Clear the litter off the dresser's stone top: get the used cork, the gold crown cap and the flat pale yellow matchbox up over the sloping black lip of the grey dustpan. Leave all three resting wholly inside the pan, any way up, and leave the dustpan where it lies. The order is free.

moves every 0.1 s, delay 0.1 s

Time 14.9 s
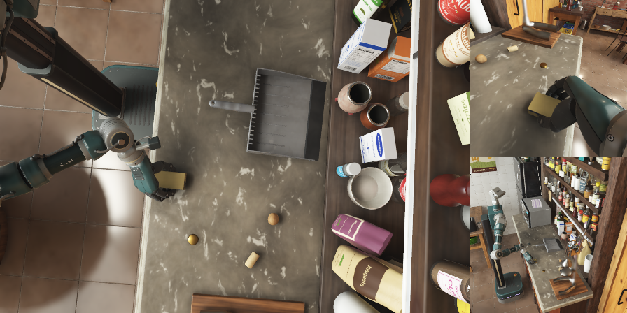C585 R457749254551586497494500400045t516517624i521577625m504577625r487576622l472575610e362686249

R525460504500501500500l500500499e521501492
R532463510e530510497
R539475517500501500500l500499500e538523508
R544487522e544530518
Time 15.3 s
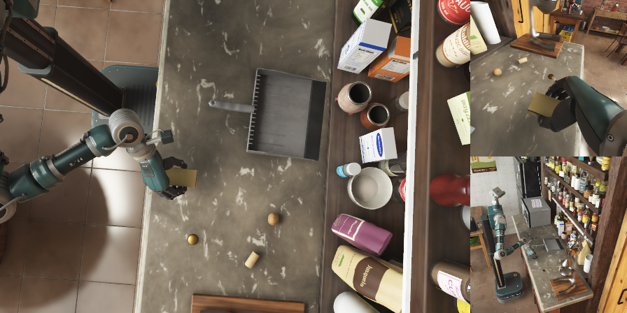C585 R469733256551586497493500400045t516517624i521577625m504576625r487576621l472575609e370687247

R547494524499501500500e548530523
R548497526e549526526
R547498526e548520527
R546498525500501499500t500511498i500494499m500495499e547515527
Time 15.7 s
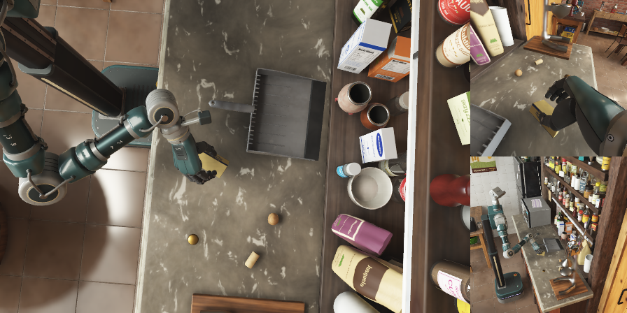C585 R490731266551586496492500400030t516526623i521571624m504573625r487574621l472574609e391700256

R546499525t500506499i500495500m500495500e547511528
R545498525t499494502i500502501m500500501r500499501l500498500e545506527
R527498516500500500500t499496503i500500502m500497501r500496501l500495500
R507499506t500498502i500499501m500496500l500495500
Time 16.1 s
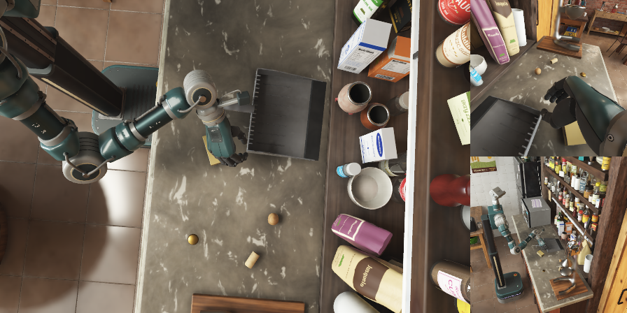C585 R510731276551586495491500400025t515529623i521568625m504570625r487573621l472572609e412705268

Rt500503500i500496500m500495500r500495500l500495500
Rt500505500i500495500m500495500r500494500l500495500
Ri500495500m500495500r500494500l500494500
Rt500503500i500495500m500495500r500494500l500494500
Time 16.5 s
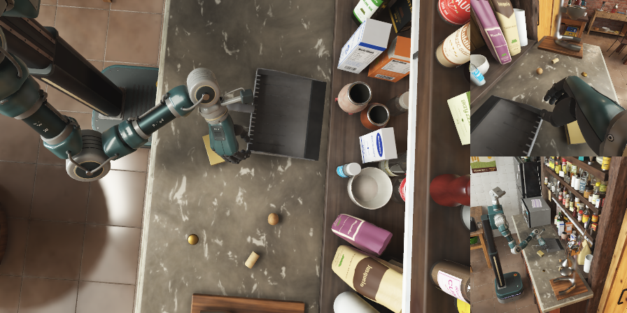C585 R510731276551586495490500400017t515532624i521564625m504564625r487566622l472565609e414706270

Rt500504500i500495500m500495500r500494500l500494500
Rt500504500i500495500m500495500r500494500l500494500
Rt500498500i500501500m500503500r500501500l500501500
Rt500490500i500509500m500510500r500509500l500511500
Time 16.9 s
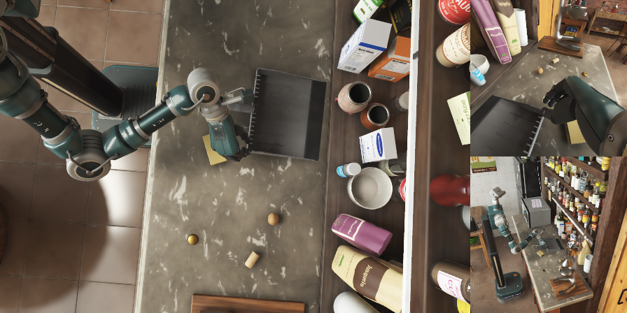C585 R510731276551586495490500400007t515536624i521558626m504558625r487559622l472558609e414706270

Rt500485500i500515500m500514500r500512500l500516500
Rt500483500i500518500m500515500r500515500l500518500
Rt500482500i500518500m500516500r500517500l500517500
Rt500482500i500517500m500518500r500514500l501517499
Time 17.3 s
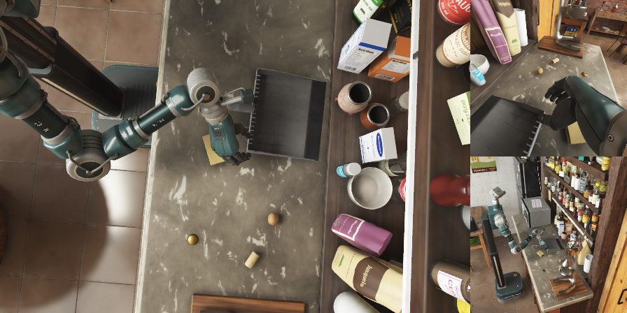C585 R510731276551586495490500400042t515519625i521576626m504575625r487575622l472578610e414706270

Rr500513499
Ri500506500
Rl500502499
hold
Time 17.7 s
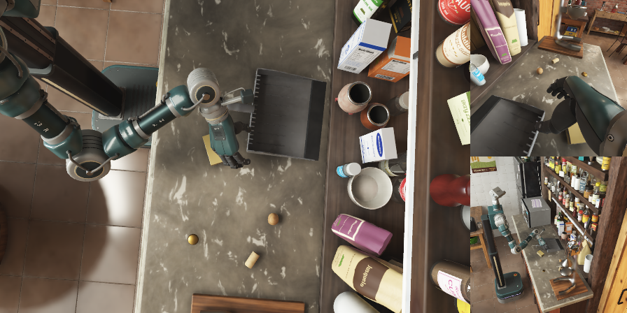C585 R510731276551586495490500400071t515504625i521590626m504590625r487590621l473591608e414706270

hold
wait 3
R498499501
hold
hold
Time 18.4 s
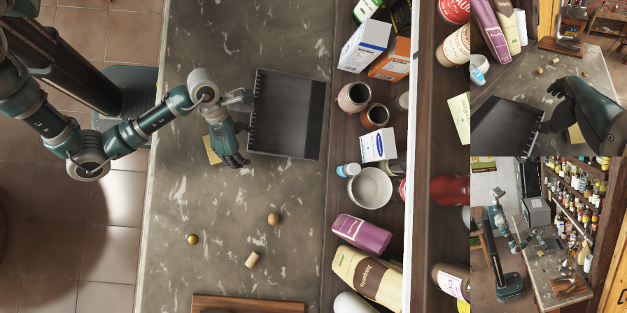C585 R510731276551586495490500400072t515503625i521590626m504590625r487591621l473592608e414706270

hold
R485503499500494500500t500495500i500505500m500505500r500505500l500504499
R470507498500488499500t500490500i500511500m500511500r500511500l499508497
R463508496500486498500t500486498i500514498m500515500r500514500l500510495
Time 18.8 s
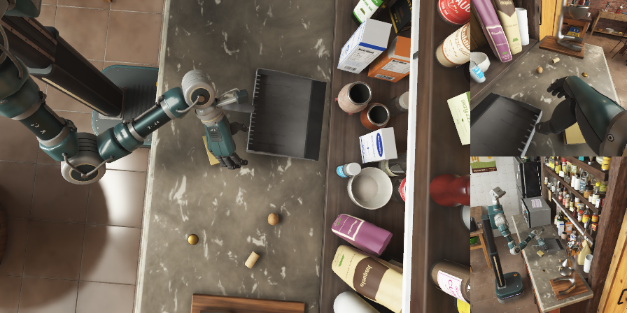C585 R504733276551586500499500400083t515498625i521597626m504595625r487596621l472597606e406705265

R462508496500486499500i500509498l500508496e456483468
R463509498500485499500r500505500e458477466
R465509498500485499500t500498500
R470509499501488500500
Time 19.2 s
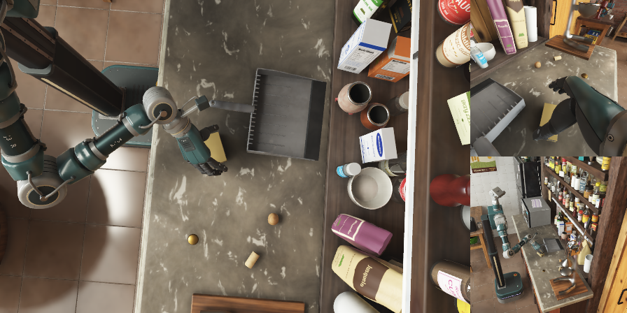C585 R490736275552585510519500402096t515488623i521606624m504606625r487606621l472604602e391699255

R476508500501492500500
R487506501500496500500
R496502501
hold
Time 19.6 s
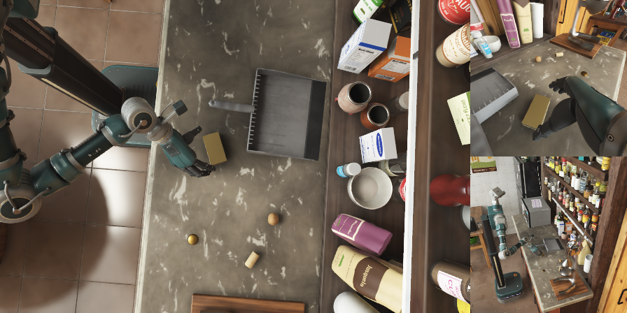C585 R482739275551585516529500404096t515488623i521606624m504606625r487607621l472604602e380691248

hold
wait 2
R499499500
R499500500
hold
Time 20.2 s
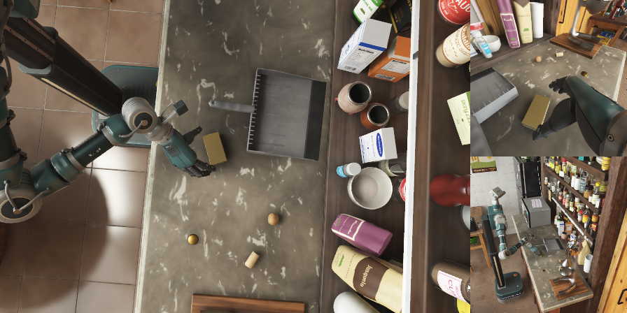C585 R482739275550585515529500404096t515488623i521606624m504606625r487607621l472604602e381691247

hold
hold
R511510505500501499500
R520521508
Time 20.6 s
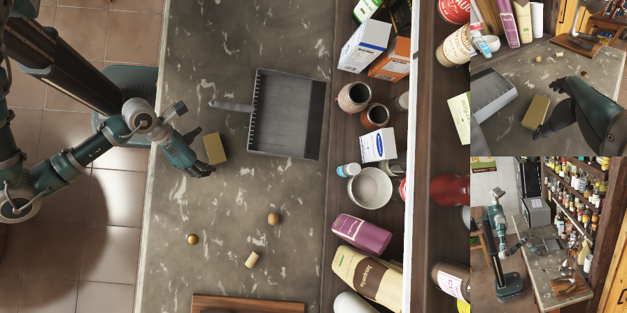C585 R482740274551585515529500404096t515488623i521606624m504606625r487607621l472604602e380691247

R518525508e513515515
R509522504e508508509
R503513501e503504504
R499504501e500501501
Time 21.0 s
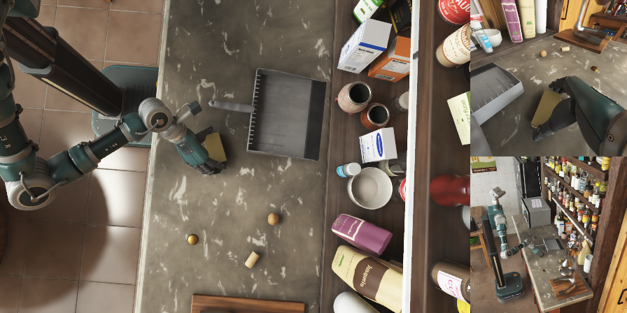C585 R489750277551585515528500404096t515488623i521606624m504606625r487607621l472604602e385698254

Re500499500
hold
hold
hold
Rt500504501i500491501m500495500r500494500l500496502
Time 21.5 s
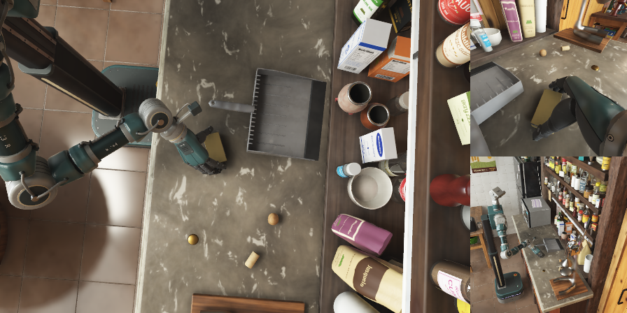C585 R489750277551585515528500404096t515488623i521606624m504606625r487607621l472604602e385698254

hold
Rt500505501i500493501m500495500r500494500l500496502
Rt500507500i500494500m500495500r500494500l499495502
Rt500504500i500494500m500495500r500494500l499494502
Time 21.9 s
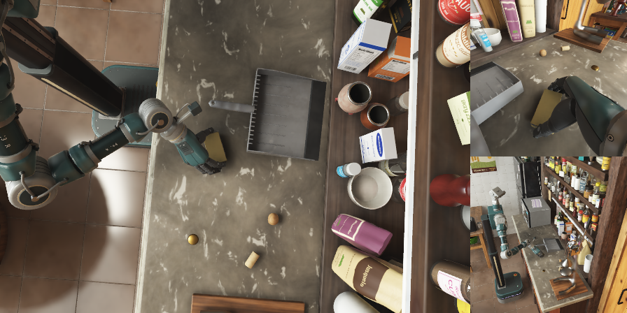C585 R489750277551585515528500404091t515493624i521597625m504600625r487600621l473597606e385698254

Rt500500501i500499500m500495500r500494500l500495502
Ri500501501m500495500r500494500l500495501
Rm500495500r500500501
Ri500498500m500501500r500499500l499502499
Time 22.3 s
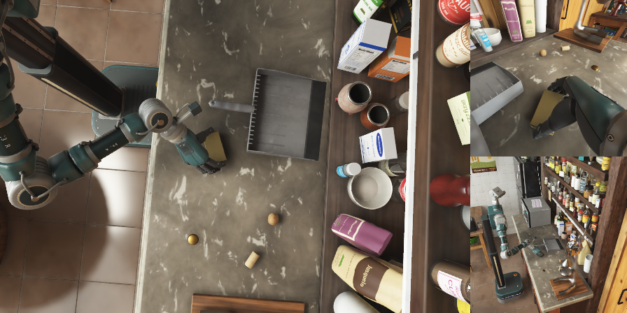C585 R489750277551585515528500404090t515491624i521596626m504595625r487594621l473586610e385698254

R499500501t499509502i500495500m500499500l499507498
Rt499514503i500492500m500497500
Rt499517503i500492501m500495500r500497500
R499490501
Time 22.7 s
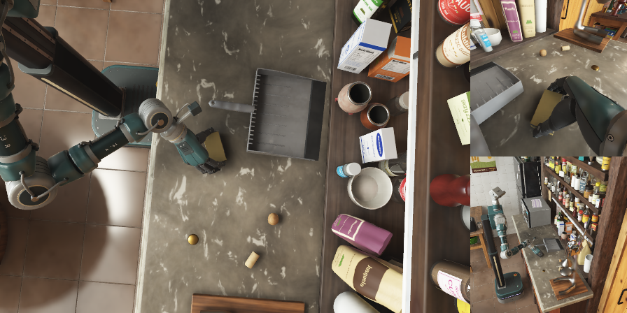C585 R489750277551585515528500404087t515493624i521594625m504595625r487595621l473590609e385698254

R500472501499498500500i500492501r501496501
R507459505499495500500e509488486
R516457513500493500500e519492490
R527466522500493500500r500497500e528501501
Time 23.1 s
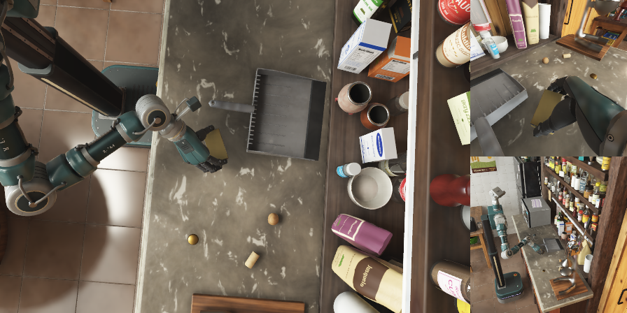C585 R491738278550585517532500405086t515494625i521594626m504595625r488595622l473591609e387695251

R536479528500493500500
R541489532500492500500
R541494533500492500500
R540495533500492499500
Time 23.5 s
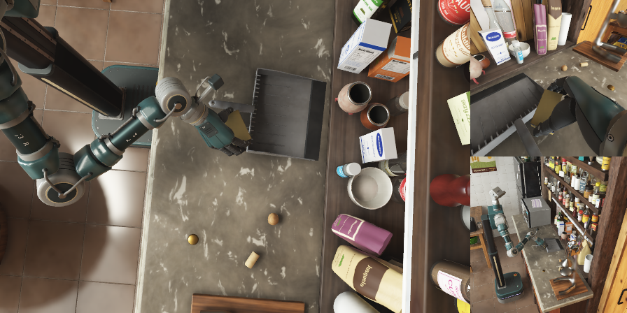C585 R509730292547585523544500410086t515494625i521594626m504595625r487595621l473591609e406700258

R540495532500492499500e539504521
R541495532500493499500e539501521
R541496533500493499500
R538504532500493500500
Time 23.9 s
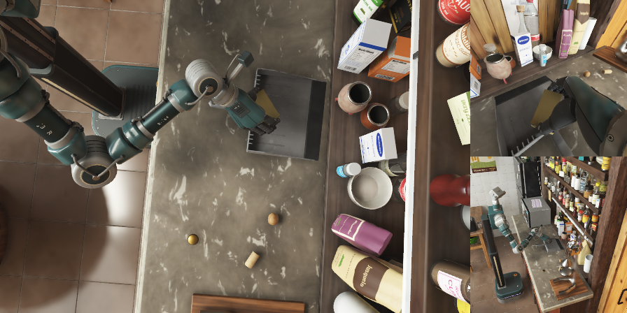C585 R528728305545585529554500416086t515494625i521594626m504595625r487595621l473591609e423702269

R533518527500494500500
R524531520
R512539511500499499500e505504516
R502538504e499504509
